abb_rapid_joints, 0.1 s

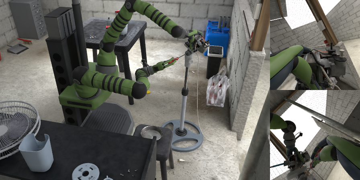R joints 13 85 53 122 -30 -105 1, 591 137 864, 68 70 22, 61 -71 35, 11, tips 8 34 147, 23 51 142, 7 68 143. L joints -34 35 -21 88 -81 68 112, 744 260 939, 29 38 -88, -45 -76 -47, 83, tips 14 8 143, 24 -94 143, 6 -86 143. Torso joints 247. Camera 788 -1491 1712, -23 79 -56, 96 26 -3
T_ROB_R: MoveAbsJ [13.3,85.4,52.8,121.8,-29.8,-105.5,1.1], vmax, fine, tool0;
T_ROB_R: g_MoveTo 10.9;
T_ROB_R: Set_thumb [8.1,33.9,146.7];
T_ROB_R: Set_index [22.7,51.4,141.8];
T_ROB_R: Set_middle [6.8,68.2,143.2];
T_ROB_L: MoveAbsJ [-33.9,34.7,-20.7,88.4,-80.8,68.0,112.3], vmax, fine, tool0;
T_ROB_L: g_MoveTo 82.8;
T_ROB_L: Set_thumb [14.0,7.6,143.2];
T_ROB_L: Set_index [23.8,-94.3,143.1];
T_ROB_L: Set_middle [6.1,-86.0,142.9];
Set_torso [246.9];

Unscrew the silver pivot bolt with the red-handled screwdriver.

T_ROB_R: MoveAbsJ [13.1,85.4,52.8,121.3,-29.8,-105.3,1.0], vmax, fine, tool0;
T_ROB_R: g_MoveTo 0.0;
T_ROB_R: Set_thumb [12.5,59.9,142.8];
T_ROB_R: Set_index [22.3,51.2,141.7];
T_ROB_R: Set_middle [5.6,40.8,130.2];
T_ROB_L: MoveAbsJ [-34.0,34.5,-20.6,88.2,-80.5,68.3,111.8], vmax, fine, tool0;
T_ROB_L: g_MoveTo 68.0;
T_ROB_L: Set_thumb [17.0,-25.4,145.2];
T_ROB_L: Set_index [23.1,-80.4,144.4];
T_ROB_L: Set_middle [5.9,-66.9,136.9];
